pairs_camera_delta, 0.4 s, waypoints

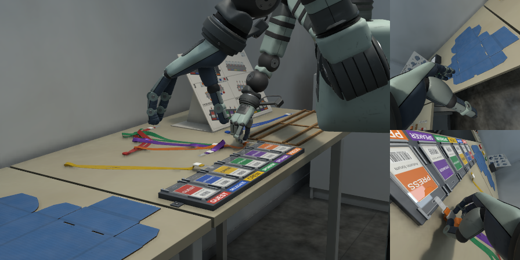R 144 39 1537, -5 95 30, -55 22 -80, 8, tips 15 24 91, 15 52 92, 6 38 53, -9 36 47. L -7 -20 732, 2 97 24, 98 3 -20, 81, tips 13 10 103, 18 -89 104, 3 -90 105, -11 -90 102. Base. Camera 427, -2 -97 -24

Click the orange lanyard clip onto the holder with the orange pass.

R: position x=+0 y=+2 z=+0 rotation rx=+0.2 ry=+0.0 rz=+0.2 grip=-8 thumb thumb_x=+1 thumb_y=+6 thumb_z=-2 index index_x=+1 index_y=-7 index_z=-3 middle middle_x=+0 middle_y=+0 middle_z=+0 ring ring_x=+0 ring_y=+0 ring_z=+0 | L: position x=+0 y=-1 z=+0 rotation rx=+0.0 ry=+0.0 rz=+0.1 | base forward=+0 left=+0 turn_left=+0.0
